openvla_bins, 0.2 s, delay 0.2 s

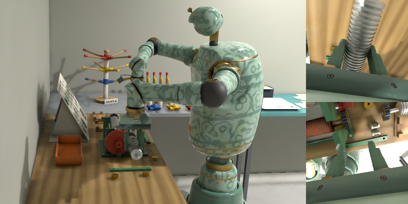R -85 25 2077, -6 97 25, -18 -25 95, 43. L -71 164 1534, -5 97 25, -98 -1 -19, 41. Base. Camera 708, 5 -97 -25

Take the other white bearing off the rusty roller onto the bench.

128 136 91 128 128 128 99 128 128 128 128 128 128 64 128 128 128
